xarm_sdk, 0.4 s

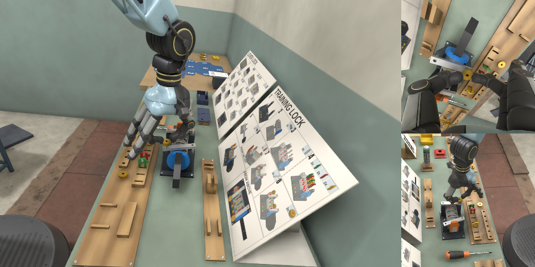R 693 -27 110, 0 0 -100, -97 -26 0, 16, tips 0 -22 158, 30 102 174, 0 17 160, -30 100 175. Camera 637 -550 487, 24 80 -54, 97 -21 12
arm.set_servo_cartesian([693.1, -27.2, 109.8, 179.8, -0.2, -74.9])
arm.set_gripper_position(90)
arm.move_thumb(0.0, -22.4, 158.5)
arm.move_index(30.3, 101.8, 174.1)
arm.move_middle(0.0, 17.0, 159.9)
arm.move_ring(-30.3, 99.7, 174.7)

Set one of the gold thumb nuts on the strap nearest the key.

arm.set_servo_cartesian([693.0, -27.3, 104.2, 179.8, -0.2, -76.1])
arm.set_gripper_position(7)
arm.move_thumb(0.0, -17.6, 155.1)
arm.move_index(30.3, 108.8, 169.8)
arm.move_middle(0.0, 9.0, 156.0)
arm.move_ring(-30.3, 99.4, 174.9)
